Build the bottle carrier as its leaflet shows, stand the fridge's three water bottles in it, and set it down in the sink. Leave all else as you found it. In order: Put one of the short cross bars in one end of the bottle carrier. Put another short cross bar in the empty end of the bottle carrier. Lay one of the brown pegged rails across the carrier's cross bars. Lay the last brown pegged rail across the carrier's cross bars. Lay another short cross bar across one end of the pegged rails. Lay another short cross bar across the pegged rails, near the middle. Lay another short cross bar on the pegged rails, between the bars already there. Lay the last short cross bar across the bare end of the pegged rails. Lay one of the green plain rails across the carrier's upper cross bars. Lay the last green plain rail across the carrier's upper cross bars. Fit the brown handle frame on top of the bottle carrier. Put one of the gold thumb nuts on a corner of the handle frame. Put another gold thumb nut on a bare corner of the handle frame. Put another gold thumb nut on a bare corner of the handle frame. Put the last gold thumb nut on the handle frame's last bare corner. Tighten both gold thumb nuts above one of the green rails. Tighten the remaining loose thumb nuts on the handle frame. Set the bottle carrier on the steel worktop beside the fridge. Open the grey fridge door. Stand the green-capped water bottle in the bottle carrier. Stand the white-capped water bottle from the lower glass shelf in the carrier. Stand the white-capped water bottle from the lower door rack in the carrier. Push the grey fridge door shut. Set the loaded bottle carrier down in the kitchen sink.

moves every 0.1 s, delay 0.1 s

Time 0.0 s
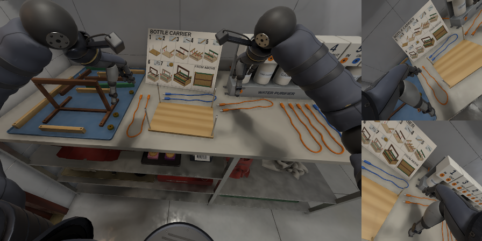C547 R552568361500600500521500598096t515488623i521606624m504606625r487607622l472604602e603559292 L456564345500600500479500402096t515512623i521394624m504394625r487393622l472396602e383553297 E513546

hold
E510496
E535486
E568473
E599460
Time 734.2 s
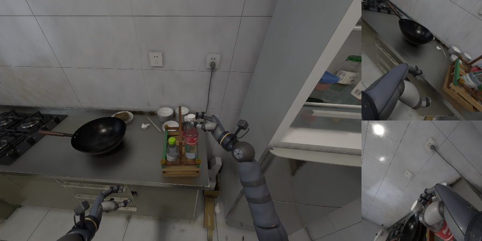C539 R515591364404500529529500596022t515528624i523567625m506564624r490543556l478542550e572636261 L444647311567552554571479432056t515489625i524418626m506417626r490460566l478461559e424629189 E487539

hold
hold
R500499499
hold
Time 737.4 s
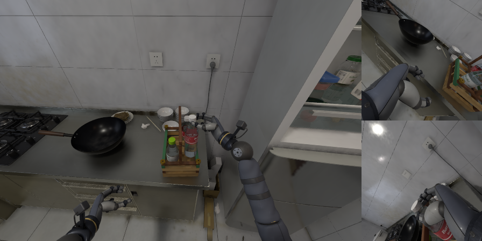C539 R517595368404500529529500596022t515528624i523567625m506564625r490543556l478542550e574635262 L444647311567552554571479432056t515489625i524418626m506417626r490460566l478461559e423629189 E487539

R500503499
hold
hold
hold
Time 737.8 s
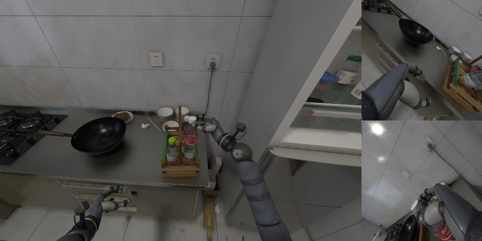C539 R517597368404500529529500596022t515528624i523567625m506564625r490543556l478542550e575635261 L445647311567551554571479432056t515489625i524418626m506417626r490460566l478461559e424629189 E487539

hold
hold
R500499499
R500502499
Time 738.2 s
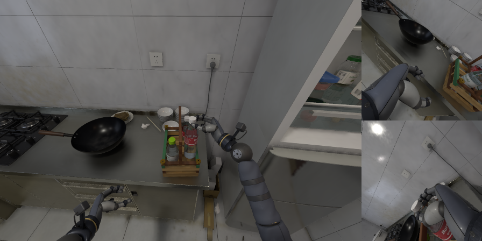C539 R517597368404500529529500596022t515528624i523567625m506564625r490543556l478542550e575635262 L445647311567551554571479432056t515489625i524418626m506417626r490460566l478461559e424629189 E487539

R500504499
R500505499
R498504499
R497503499
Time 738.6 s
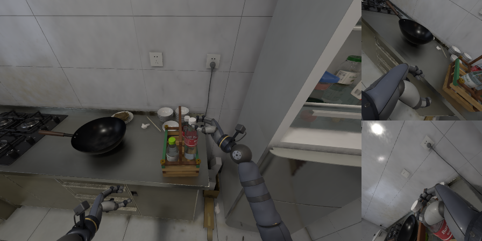C539 R517599368404500529529500596022t515528624i523567625m506564625r490543556l478542550e575635261 L445647311567551554571479432056t515489625i524418626m506417626r490460566l478461559e424629189 E487539

R496502499
R497503499
R499504499
R500505499
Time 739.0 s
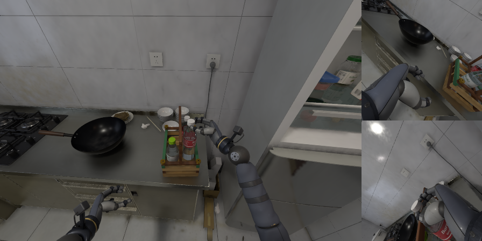C539 R515600367404500529529500596022t515528624i523567625m506564625r490543556l478542550e575635260 L445647311567551554571479432056t515489625i524418626m506417626r490460566l478461559e424629189 E487539

R501505498
R500504497
R500504497
R500504497
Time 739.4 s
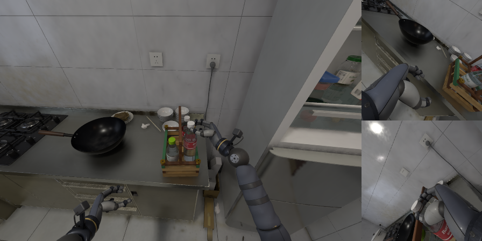C539 R515603367404500529529500596022t515528624i523567625m506564625r490543556l478542550e575635259 L444647311567551554571479432056t515489625i524418626m506417626r490460566l478461559e423629189 E487539

R501504498
R501504498
R501505499
R500505499
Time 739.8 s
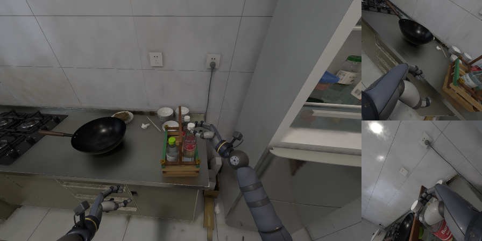C539 R516605366404500529529500596022t515528624i523567625m506564625r490543556l478542550e577635257 L445647311567551554571479432056t515489625i524418626m506417626r490460566l478461559e424629189 E487539

R500504499
R500504499
R500504500
R500503500
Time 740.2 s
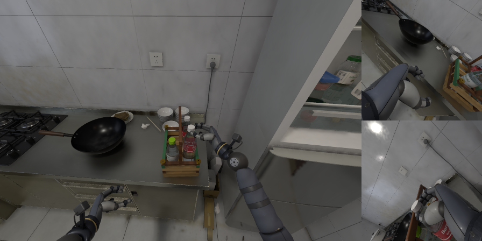C539 R516608366404500529529500596022t515528624i523567625m506564625r490543556l478542550e578635257 L445647311567551554571479432056t515489625i524418626m506417626r490460566l478461559e424629189 E487539

hold
hold
hold
R498501502
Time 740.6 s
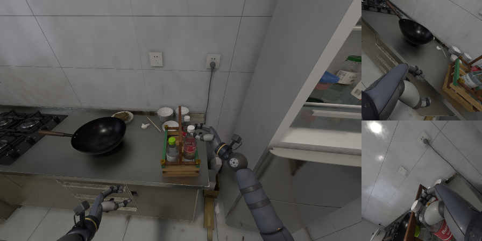C539 R516609366404500529529500596022t515528624i523567625m506564625r490543556l478542550e578635257 L445647311567551554571479432056t515489625i524418626m506417626r490460566l478461559e424629189 E487539

R497504505
R498511505
R499517503
R499522500t505518495i500487496
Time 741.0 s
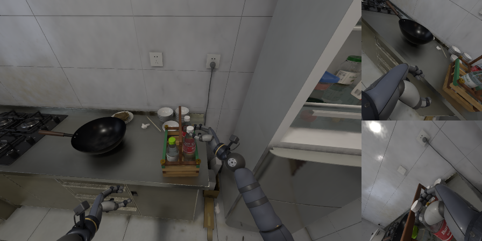C539 R515612368404500529529500596022t515528624i523567625m506564625r490543556l478542550e579635258 L445647311567551554571479432056t515489625i524418626m506417626r490460566l478461559e424629189 E487539

R501522499
R501518499
R501513498
R501509497e509496500
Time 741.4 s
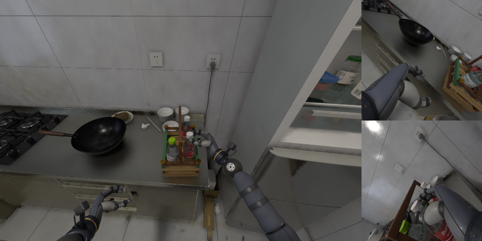C539 R515621368404500529529500596022t516528624i524566625m506563624r490543556l478542550e585633258 L444647311567551554571479432056t515489625i524418626m506417626r490460566l478461559e423629189 E487539

R502508497e508497500
R501507496e503499497
R501506495e497502494
R499504493e493504492
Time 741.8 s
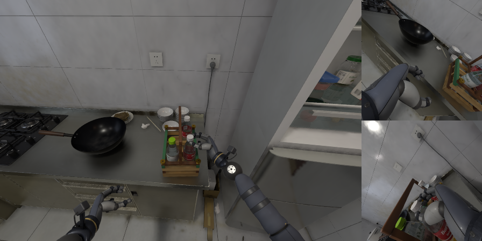C539 R516624367404500529529500596022t516528624i525566625m506563624r490543556l478542550e588632258 L444647311567551554571479432056t515489625i524418626m506417626r490460566l478461559e423629189 E487539

R497504493500499499500e492504491
R497503495
hold
R500503500499500500500
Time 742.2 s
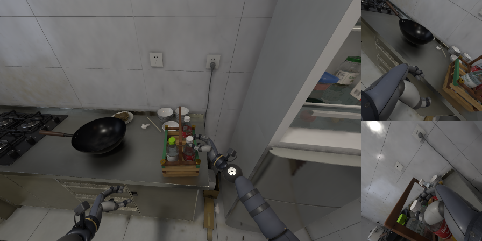C539 R515625365404500529529499596022t516528624i525566625m506564625r490543556l478542550e585633255 L445647312567551554571479432056t515489625i524418626m506417626r490460566l478461559e424629189 E487539

hold
Rt503518494m499496499
R500499500500500500500
hold
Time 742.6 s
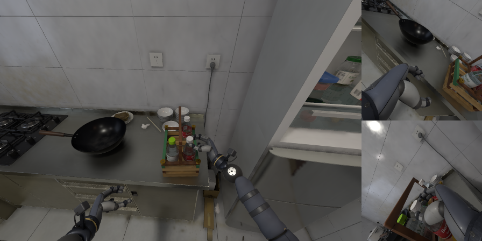C539 R515625365404500529529499596022t516528624i525566625m506564625r490543556l478542550e585633255 L445647312567551554571479432056t515489625i524418626m506417626r490460566l478461559e424629189 E487539

hold
hold
hold
R500499500
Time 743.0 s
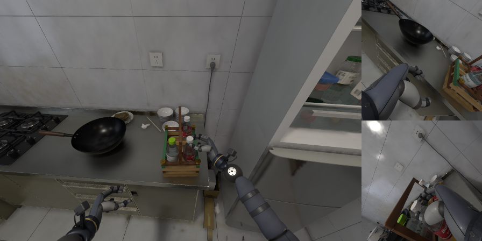C539 R515625365404500529529499596022t515528624i525566625m506564625r490543556l478542550e585633255 L445647311567551554571479432056t515489625i524418626m506417626r490460566l478461559e424629189 E487539

hold
hold
hold
R500500500t503514496i498490497m500497499
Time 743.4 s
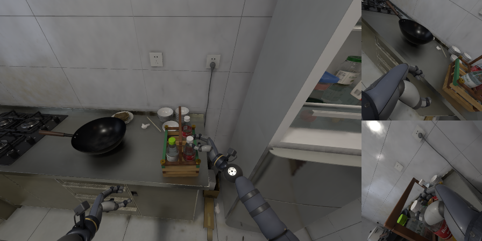C539 R515625365404500529529499596022t515528624i525566625m506564625r490543556l478542550e585633255 L445647311567551554571479432056t515489625i524418626m506417626r490460566l478461559e424629189 E487539

Rt501505499i499497499m500499500
Rt500499500i500501500m500501500
Rt500498500i501502500m500502500
Rt500497500i501503500m500504500
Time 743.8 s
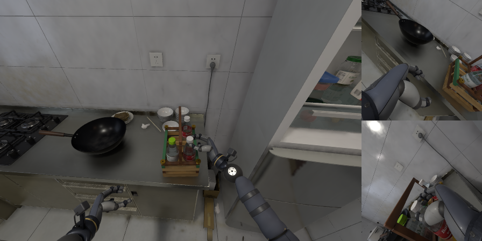C539 R515625365404500529529499596026t514526624i525568625m506565625r490543556l478542550e585633255 L445647311567551554571479432056t515489625i524418626m506417626r490460566l478461559e424629189 E487539

Rt500497500i500504500m500505500
Rt501488500i499511500m500513500r500498504l500498503
Rt501484500i499512500m500514500r500499503l500499503
Rt502485500r500498506l501498506
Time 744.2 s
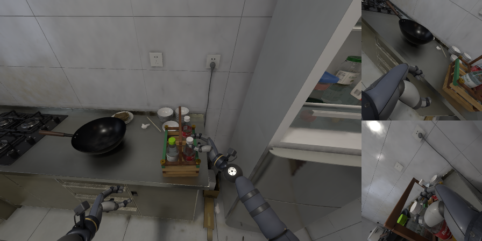C539 R515625365404500529529499596044t514517624i525576625m506575625r490541558l478541552e585633255 L445647311567551554571479432056t515489625i524418626m506417626r490460566l478461559e424629189 E487539

Rt501492500r500499504l501499503
Rt500501500l500500502
Rr500500502l500500502
Rt500504500r500500502
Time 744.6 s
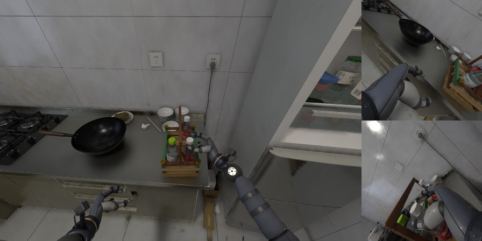C539 R515625365404500529529499596059t515508624i524582625m506582625r490540562l478540556e585633255 L445647311567551554571479432056t515489625i524418626m506417626r490460566l478461559e424629189 E487539

Rr500500502
Rr500500502l500500502
Rr500500502
R501500499
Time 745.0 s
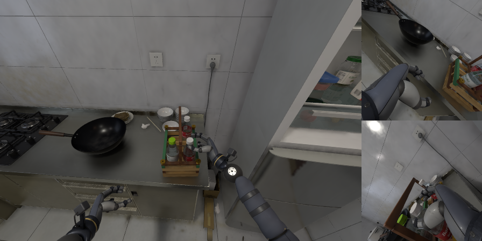C539 R515625365404500529529499596056t515511624i524582625m506582625r490540565l478539559e585633255 L445647311567551554571479432056t515489625i524418626m506417626r490460566l478461559e424629189 E487539

R504502498l501500501
R510503496499500500500
R520500494
R526495491
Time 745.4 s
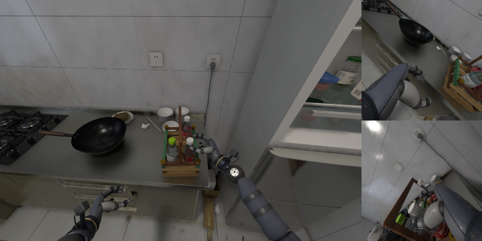C539 R518625364404500529529500596056t515511624i524582625m506582625r490540566l479539560e587633254 L445647311567551554571479432056t515489625i524418626m506417626r490460566l478461559e424629189 E487539

R524483487
R515469484e525488490
R500458484e497502489
R488454486e469515491
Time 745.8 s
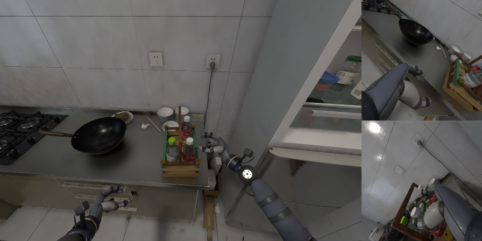C539 R526616358404500529529500596056t515511624i524582625m506582625r490540566l479539560e596629249 L444647311567551554571479432056t515489625i524418626m506417626r490460566l478461559e423629189 E487539

R483450487e459518497
R482446486e460515505
R483444485
R483445484
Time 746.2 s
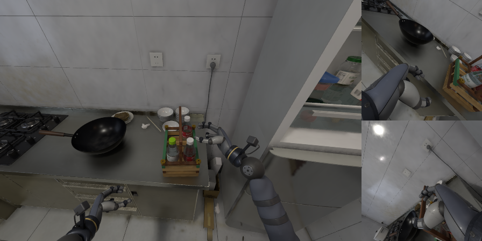C539 R520594352404500529529500596056t515511624i524582625m506582625r490540566l479539560e581635247 L445647311567551554571479432056t515489625i524418626m506417626r490460566l478461559e424629189 E487539

R485451486e481502527
R486459488500500500500e498497529
R490470492e505495525
R494480495e501497518
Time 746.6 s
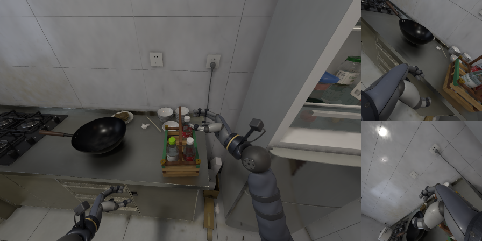C539 R513575346404500529529500596056t515511624i524582625m506582625r490540566l479539560e573636258 L445647311567551554571479432056t515489625i524418626m506417626r490460566l478461559e424629189 E487539

R497490497500500500500
hold
R499499499
hold
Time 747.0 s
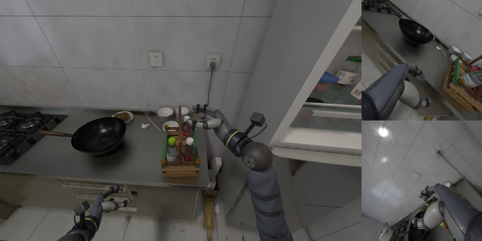C539 R512571345404500530530500596056t515511624i524582625m506582625r490540566l479539560e572635263 L445647311567551554571479432056t515489625i524418626m506417626r490460566l478461559e424629189 E487539

hold
hold
hold
R500501501
hold
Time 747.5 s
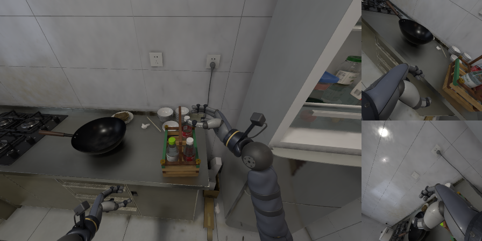C539 R512571345404500529529500596056t515511624i524582625m506582625r490540566l479539560e572636263 L445647311567551554571479432056t515489625i524418626m506417626r490460566l478461559e424629189 E487539

hold
R500500500
B498500496
B495500486
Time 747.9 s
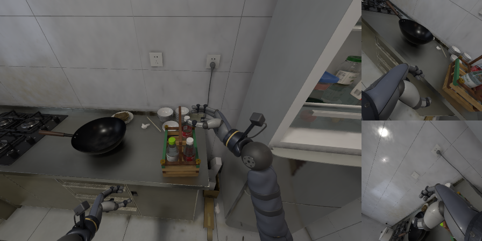C539 R512571345404500529529500596056t515511624i524582625m506582625r490540566l479539560e572636263 L445647311567551554571479432056t515489625i524418626m506417626r490460566l478461559e424629189 E487539

B489500471
L501499499 B484501456
R503499498 L502499499 B479501444
B475501436
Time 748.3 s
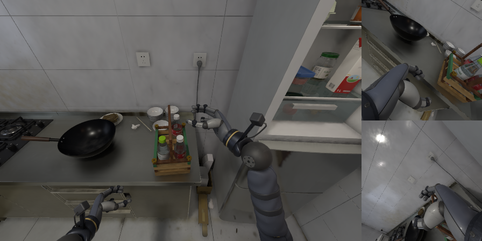C539 R512571345404500529529500596056t515511624i524582625m506582625r490540566l479539560e571635265 L445647311567551554571479432056t515489625i524418626m506417626r490460566l478461559e424629188 E488539

L501500500 B472502430
B471502424
R500499499 B472502424
B472502428
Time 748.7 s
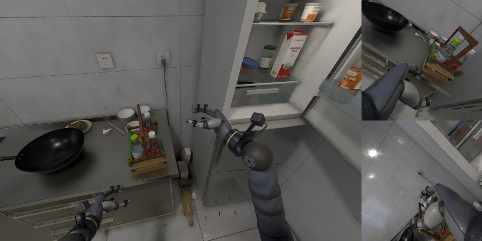C539 R512571346404500529529500596056t515511624i524582625m506582625r490540566l479539560e571635266 L445647312567551554571479432056t515489625i524418626m506417626r490460566l478461559e424629189 E487539

B474502432
B477502441
B481501451
R498501501 L499500500 B486501465
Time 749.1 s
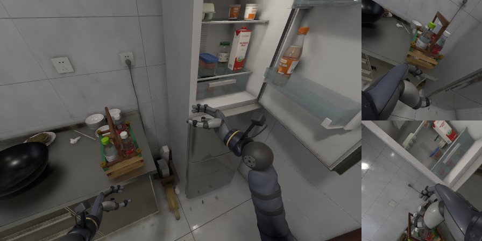C539 R513571346404500529529500596056t515511624i524582625m506582625r490540566l479539560e571635265 L445647312567551554571480432056t515489625i524418626m506417626r490460566l478461559e424629189 E487539

B491501478
B497500491
R498500502 L498501501
R498500501
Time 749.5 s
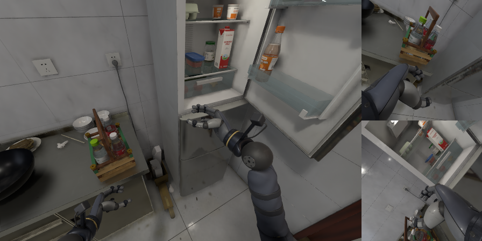C539 R512571346404500529529500596056t515511624i524582625m506582625r490540566l479539560e572636263 L445647312567551554571479432056t515489625i524418626m506417626r490460566l478461559e424629189 E487539

hold
hold
hold
hold
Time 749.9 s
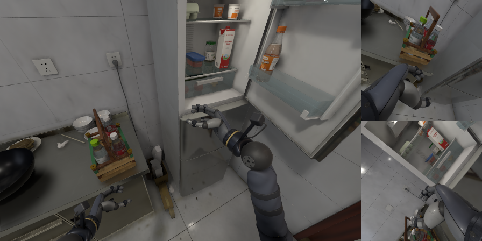C539 R512571345404500529529500596056t515511624i524582625m506582625r490540566l479539560e572636263 L444647312567551554571479432056t515489625i524418626m506417626r490460566l478461559e424629189 E487539

L500500500
hold
R500500500
hold
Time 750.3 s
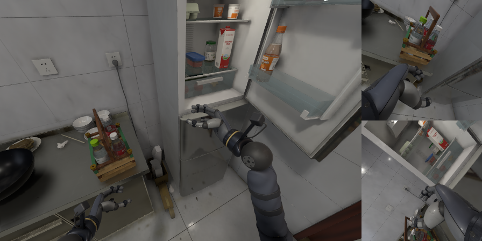C539 R512571345404500529529500596056t515511624i524582625m506582625r490540566l479539560e572635263 L445647311567551554571479432056t515489625i524418626m506417626r490460566l478461559e424629189 E487539

E490493
E465476
E434454
E411439
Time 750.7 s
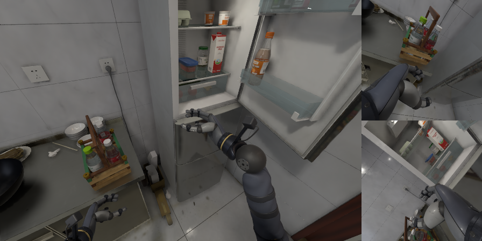C536 R503572345403500522522500597056t515511624i524582625m506582625r490540566l479539560e569637267 L439648307562551559576479438056t515489625i524418626m506417626r490460566l478461559e427630183 E483536

E408437
E428451
hold
hold
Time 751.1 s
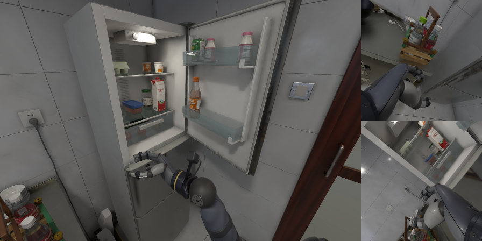C522 R463578337401500487487500599056t515511624i524582625m506582625r490540566l479539560e551642287 L415654278538551577592479468056t515489625i524418626m506417626r490460566l478461559e447636158 E463522

hold
hold
hold
hold
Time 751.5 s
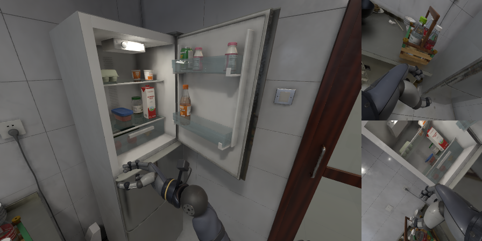C521 R458578336401500483483500599056t515511624i524582625m506582625r490540566l479539560e549643289 L413654275535551578594479472056t515489625i524418626m506417626r490460566l478461559e450636156 E461520

hold
R505501502500498500500t500505500i499495500m500495500
R513502504500496500500
R525504509500492500500t499505500i500495500m500495500
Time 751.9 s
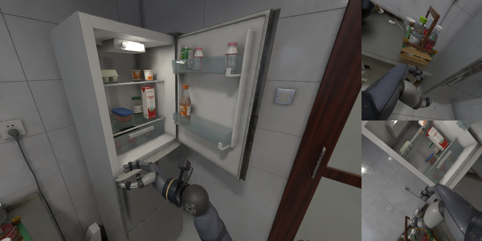C521 R460579336402500481481500598051t516514624i524580625m506580625r490540566l479539560e551642289 L413655275535551578594479472056t515489625i524418626m506417626r490460566l478461559e450636156 E461520

R535505513500488500500t499504500i500495500m500495500
R544506516500486500500t500504500i500495500e563475511
R548507516500486500500i500495500m501496500e543483499
R552508514499487501500t500504500i500496500m501496500e527491490
